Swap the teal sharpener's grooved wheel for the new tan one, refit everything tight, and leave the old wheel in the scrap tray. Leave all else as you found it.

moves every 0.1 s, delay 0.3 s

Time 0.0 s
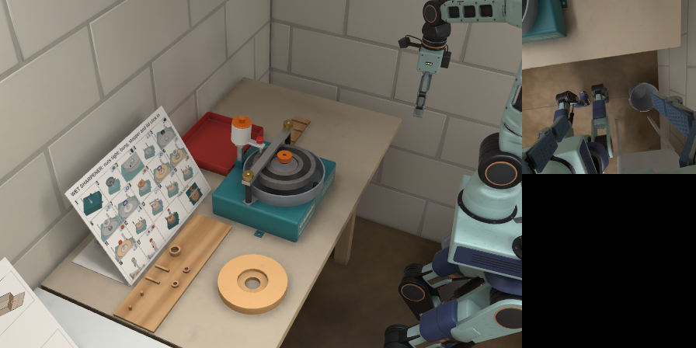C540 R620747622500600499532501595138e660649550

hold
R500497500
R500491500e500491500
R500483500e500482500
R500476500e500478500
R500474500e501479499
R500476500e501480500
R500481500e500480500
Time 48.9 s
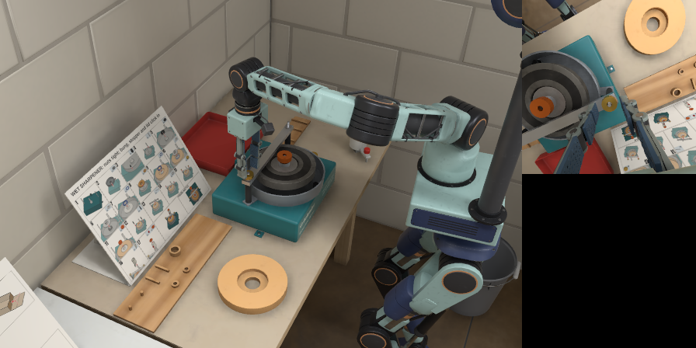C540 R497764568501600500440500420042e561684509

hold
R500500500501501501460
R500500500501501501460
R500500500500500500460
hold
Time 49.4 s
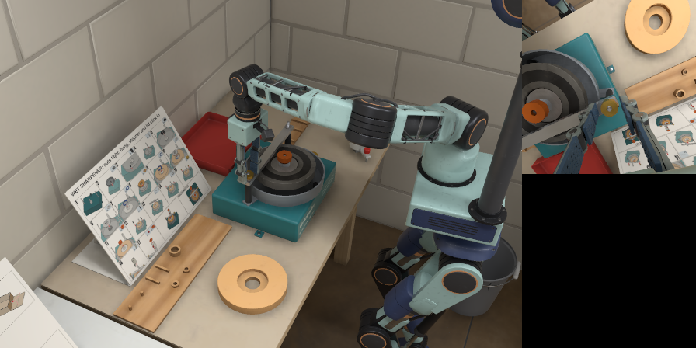C540 R497767568500600500439500420041e561685509

hold
hold
hold
hold
R500500501500475500500e501497502
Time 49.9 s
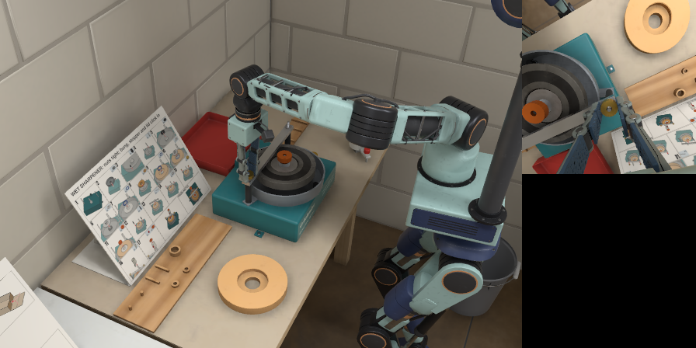C540 R497767568500600500439500420028e561685508

R500500501500451500500
R500500501500443500500
R500500501500442500500e503484508
R500500500500441499500
R500500500500443499500
R500500500500442500500e505483511
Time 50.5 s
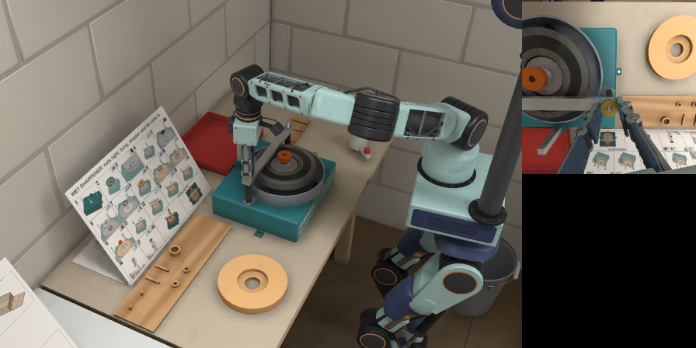C540 R497767568500600500504500400028e562679512

R500499500500442500500
R500499500500442500500
R500499500500442499500e503484514
R500499500500441499500
R500499499500442499500e503486516
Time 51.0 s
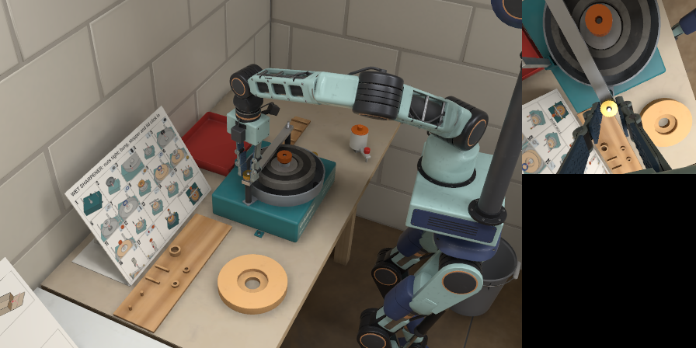C540 R497767568500600501591500458028e564670518

R500499500500443499500
R501499500500442499500
R501499500500442499500e503488517
R501499500500442499500
R501499500501443499500
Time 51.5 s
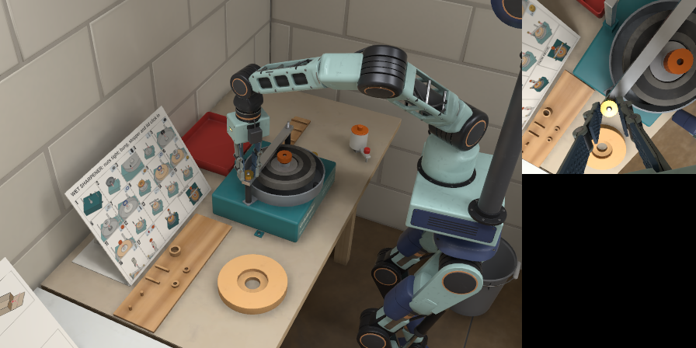C540 R497767568499600500579500561028e567661527

R501499500501443499500e502490516
R501499500501442499500
R501499500501442499500
R501499501501442500500e503493516
R501499501500442500500
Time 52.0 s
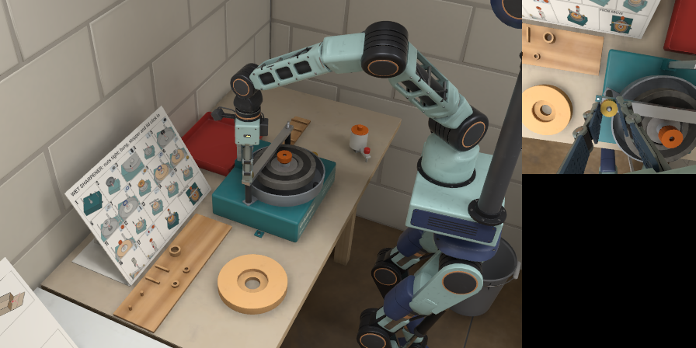C540 R496767568500600500482500598028e568655537

R501499501500443500500
R501499501501442500500e502494516
R500499501501442500500
R500499501501442500500
R500499502500442500500e502497515
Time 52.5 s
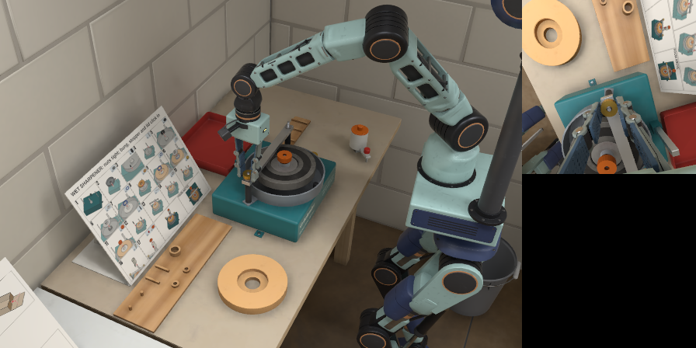C540 R497767568500600500404500529028e569652546

R500499501500443499500
R499499501501442500500
R499499501501446500500
R499499501500467500500e501498515
R499499501500489500500
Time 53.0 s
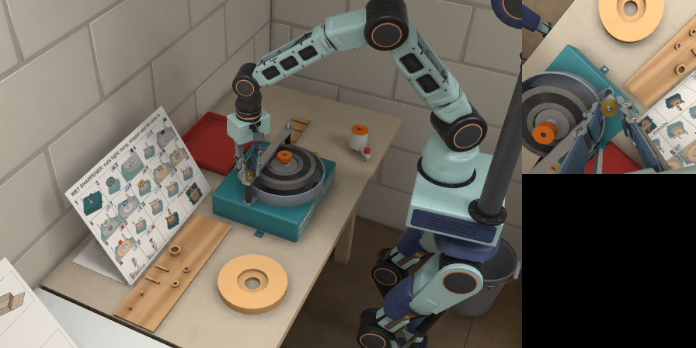C540 R497766568500600500431500428028e570650555

hold
hold
R499499501500501500514
hold
hold
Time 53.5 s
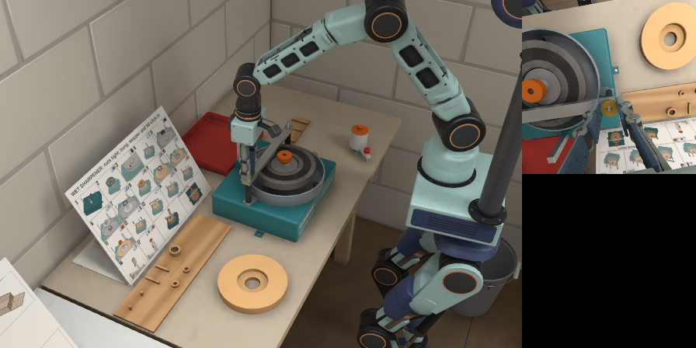C540 R497766568500600500466500406028e570649559

hold
R500500499500504500500
R500500499500525500500
R501500499500548500500
R501501500500557500500
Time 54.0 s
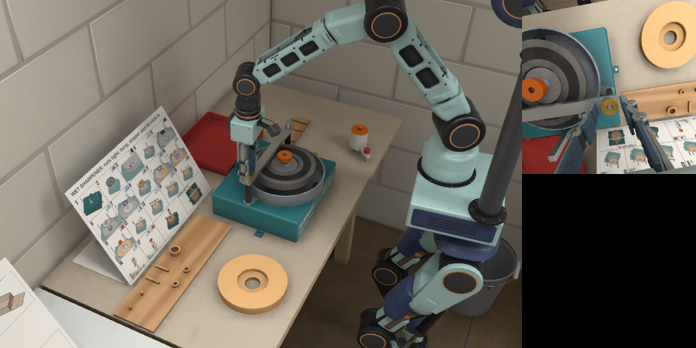C540 R497766568500600500465500406042e570649559

R500501500500558500500
R500500500500559500500e498503482
R500500500500560500500
R500500500500559500500
R500500501500560501500e498505483
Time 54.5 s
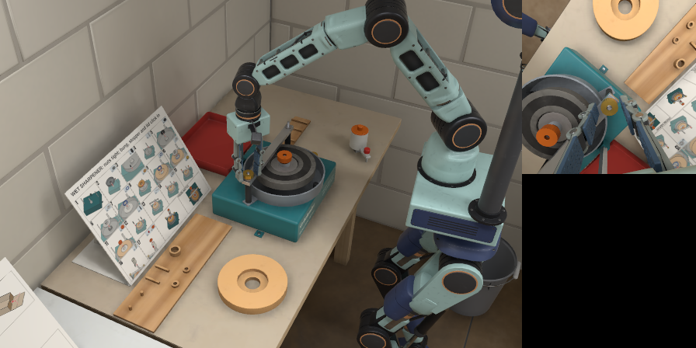C540 R497766568500600500404500471042e570650551

R500500500500560501500
R500500499499559500500
R500500500499558500500e497508482
R500500501500559500500
R500501499500560500500
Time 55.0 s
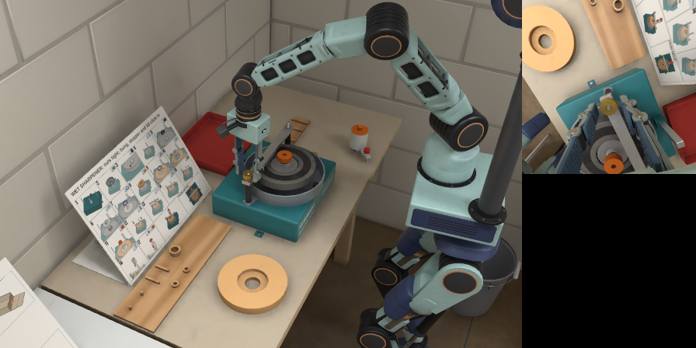C540 R497766568500600500433500574042e569653543

R499500500500558500500e496510481
R500500500500559500500
R500500500500559500500
R501501500500560501500e497513481
R500501500500558501500
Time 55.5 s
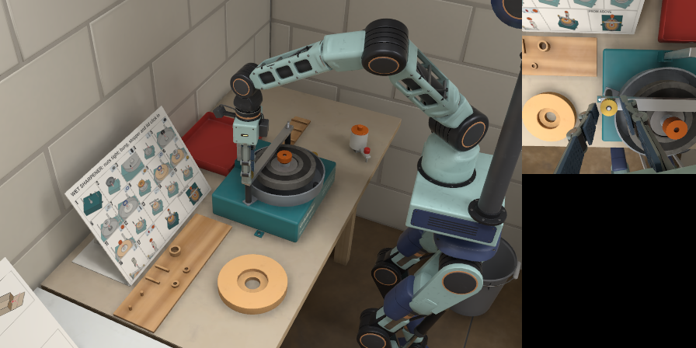C540 R497766568500600500537500593042e567658532

R500500499500560500500e496515481
R500500501499560500500
R500501500499559501500e496516483
R500500500500559501500
R500500499500559500500
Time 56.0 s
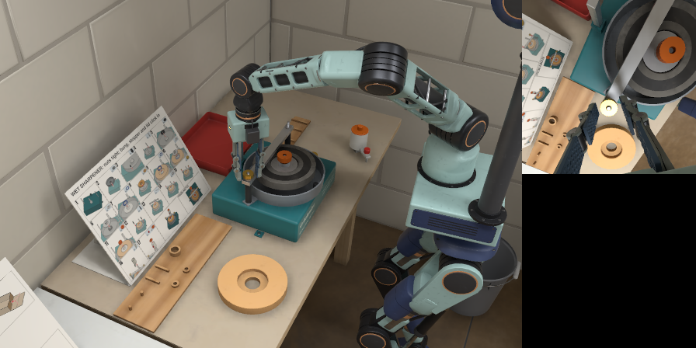C540 R497766568500600500600500506042e565665523

R500500500500560500500e495518486
R500501501500559500500
R500501500500559500500e495519487
R501500500500559500500
R501500500500555500460
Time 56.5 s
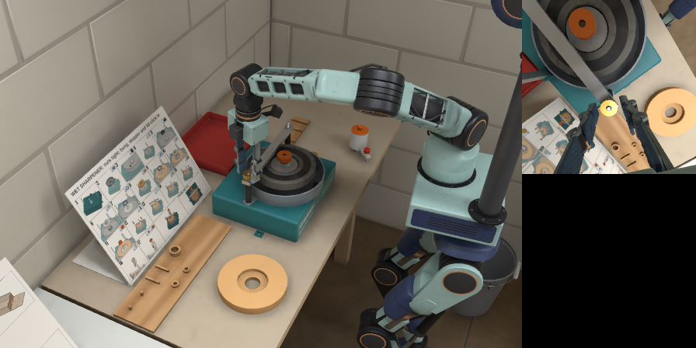C540 R497766568500600500549500413042e563675514

R500500500500534500460e498511494
R499500500500513501460
R500501500
hold
hold
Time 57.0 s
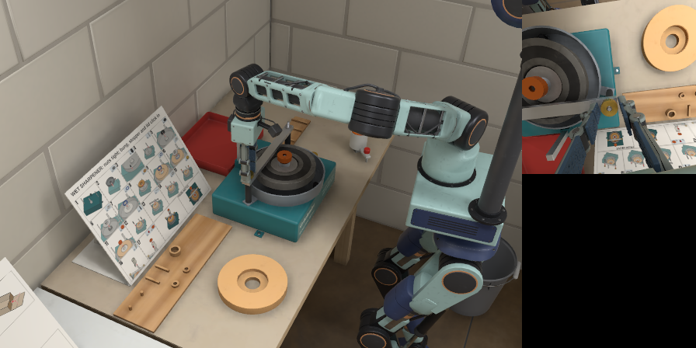C540 R497766568500600500465500406029e562681510

R500501500500495499500
R500500501500475499500
R500500501500453499500e503487508
R500500501500443500500
R500500500500440500500e504483511
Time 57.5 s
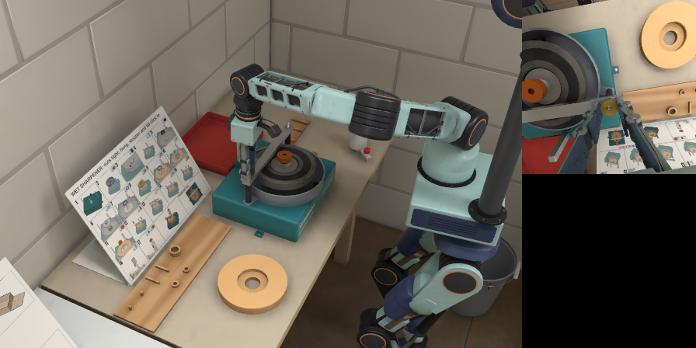C540 R497766568500600500472500404028e562680511

R500500500500439499500
R500500500500440499500
R501500500500441500500e505483514
R501500500500441500500
R501500500500441500500
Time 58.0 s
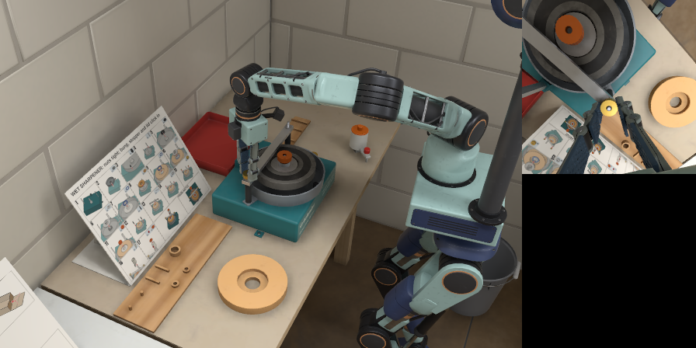C540 R497766568500600500571500430028e564670518

R501500500500440499500e503485516
R501500500500440499500
R501500500500440499500
R501500500500440499500e503488518
R501500500500440499500
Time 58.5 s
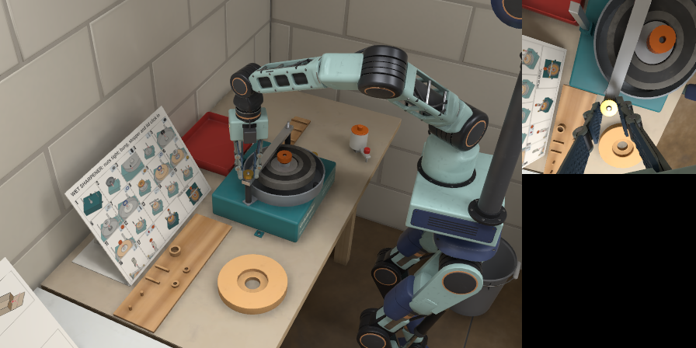C540 R497766568499600500594500533028e566662526

R501500500501440499500
R501500500501441499500e503491517
R501500501501441499500
R501500501501441499500
R502500501501440499500e502494516
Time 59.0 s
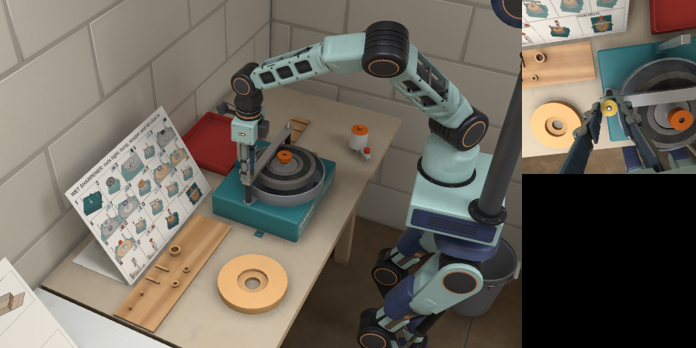C540 R497766568499600500510500599028e568655537

R502500501501440500500
R502500501501441500500
R501500501501440500500e502495515
R501500501501440500500
R501500501501441500500
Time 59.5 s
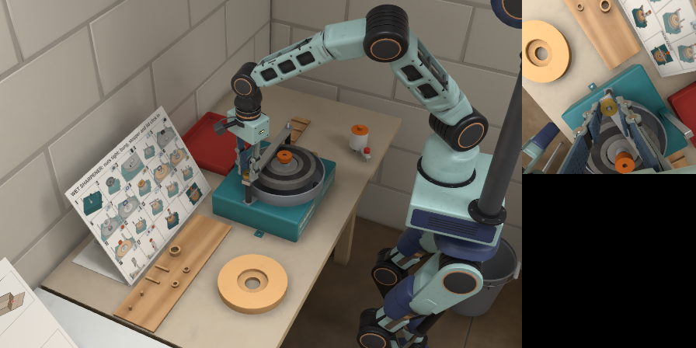C540 R497766568500600500415500553028e570651547

R501500501501441499500
R501500501500441499500e501498514
R501500501500440499500
R501500501501446500500
R501500501500466500500
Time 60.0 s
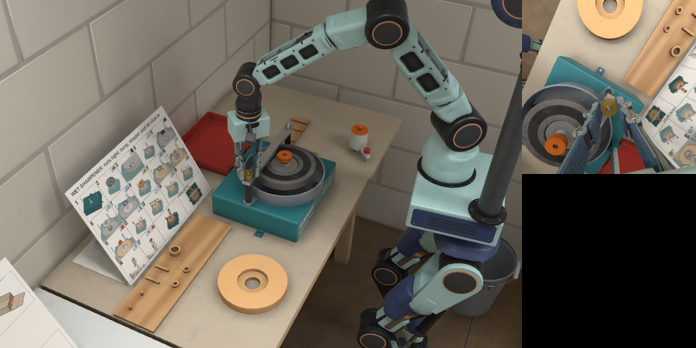C540 R497766568500600500416500445028e571650555

hold
hold
hold
R501500501500500499514
hold
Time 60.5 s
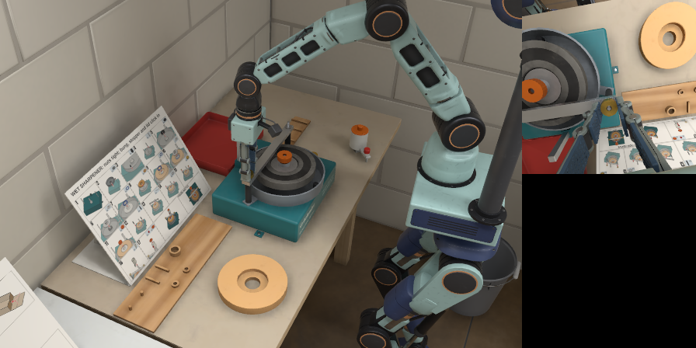C540 R497766568499600500466500406028e571649559

R500500501500501500500
hold
R500500499500514500500
R500500499500537500500
R500500499500553500500
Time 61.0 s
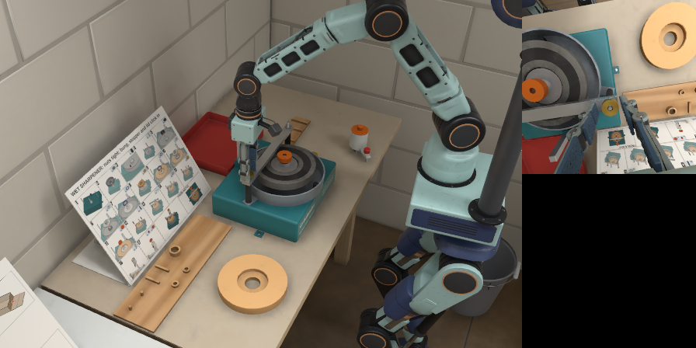C540 R497766568500600500465500406042e571649560

R500500500500559500500
R500500500500560500500
R500500500500559500500e498503483
R499500500500559501500
R499500500500559501500
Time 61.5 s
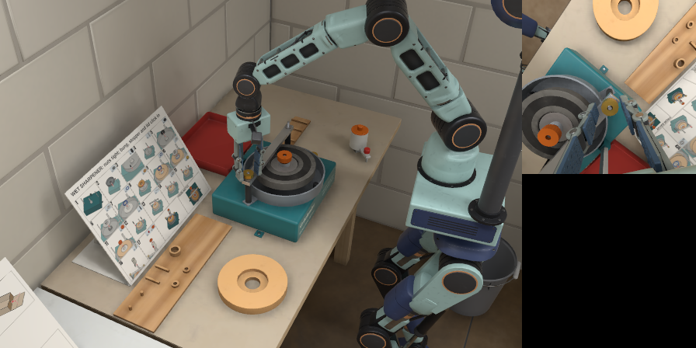C540 R497766568500600500404500471042e570650553

R500500500499560500500e498506483
R500500500499559500500
R500500500500560500500
R500500500500560500500e497507481
R500500500500559500500
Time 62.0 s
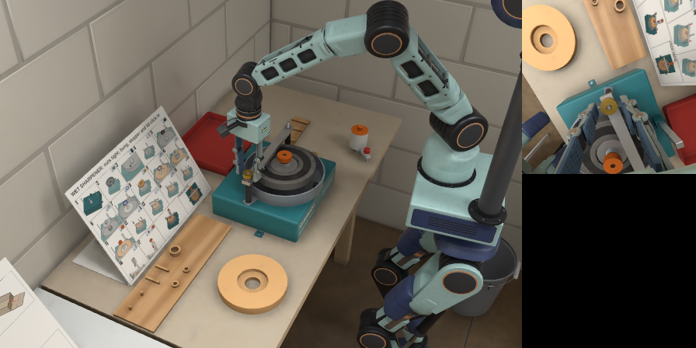C540 R497766568500600500432500574042e570652544

R500501500500559500500
R500500500500560500500e497510481
R500500500499560500500
R500500500500559501500e497511480
R500501500500559501500
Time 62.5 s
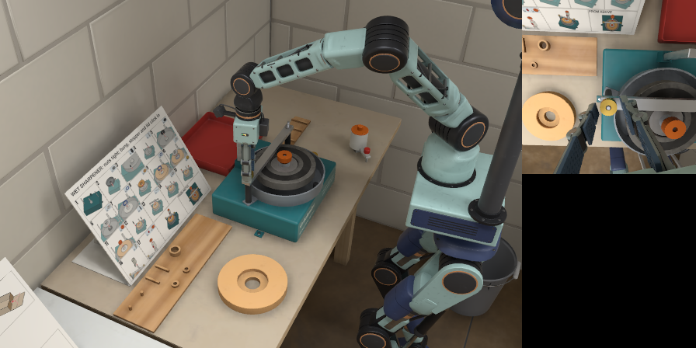C540 R497766568500600500538500593042e568657534

R500501499500559500500
R500500500500559500500e495516482
R500500501500560500500
R500501500500558501500
R500500500500560501500e496517483
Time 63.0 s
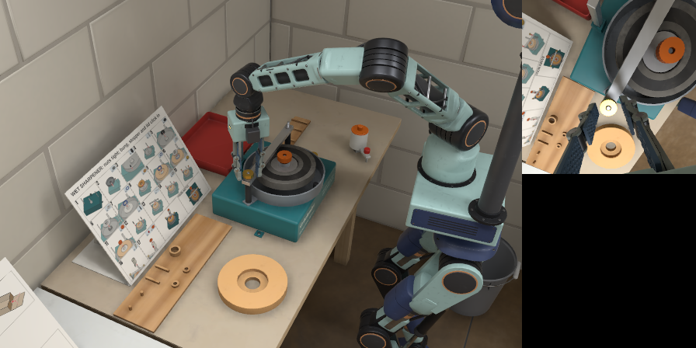C540 R497766568500600500600500505042e566664524

R501500500499560500500
R500501500499560500500
R500501501500560500500e495519486
R500500500500559500500
R500500499500558500500e496518488
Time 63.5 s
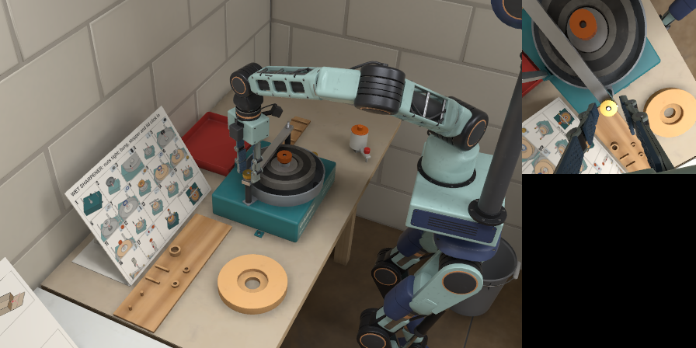C540 R497766568500600500549500413042e564672516

R500500500500546500460
R500501500500522500460
R500500500500505500460
R500500501500500500467
hold
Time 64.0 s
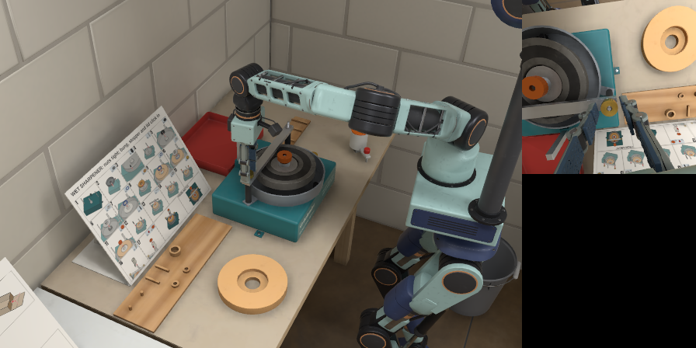C540 R497766568500600500465500406033e562680511

hold
R500500500500487500500
R500500500500463500500e503490505
R500500501500446500500
R500500501501440500500
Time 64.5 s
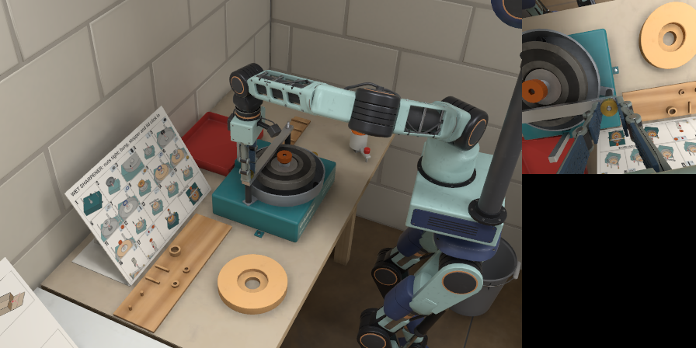C540 R497766568500600500472500404028e562679512

R500500500501441500500e505483511
R500500500500440500500
R500500500500441500500e504484513
R500500500501440500500
R500500500501441499500
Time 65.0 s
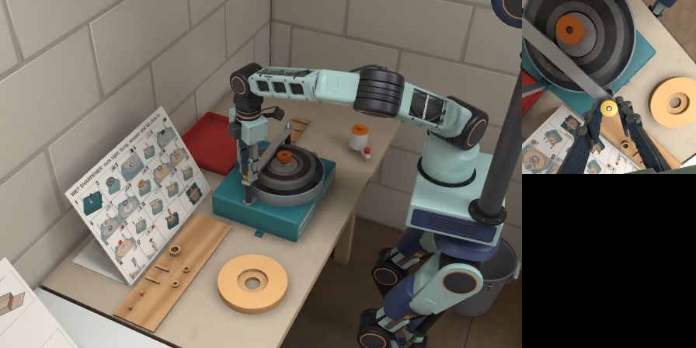C540 R497766568500600500571500429028e564670518

R501500500500440499500e504485517
R501499500500441500500
R501499500500440499500
R501499500500441499500e502489519
R501499500500440499500
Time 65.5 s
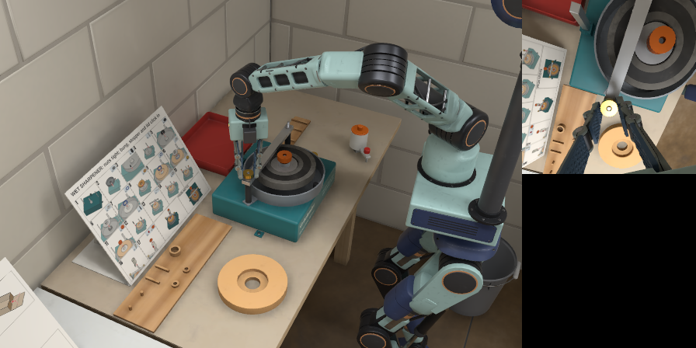C540 R497766568499600501594500534028e567661526

R501499500500440499500
R501499501500440499500e502491518
R501499501501441499500
R502499501501441499500
R502499501501440499500
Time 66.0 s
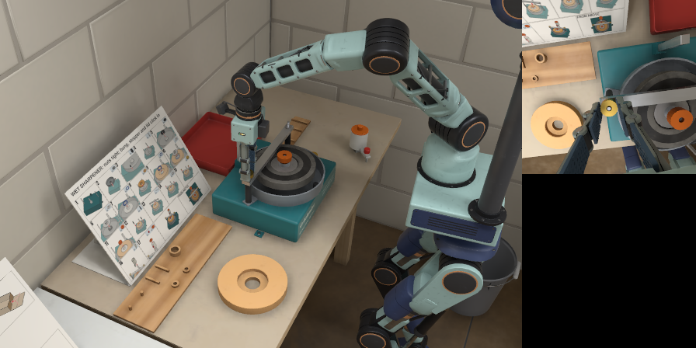C540 R497766568499600500510500599028e569655537

R502499501501441499500e502494515
R501499501501440499500
R501499501501441500500
R501499502501440500500
R501499502501440500500e502496514
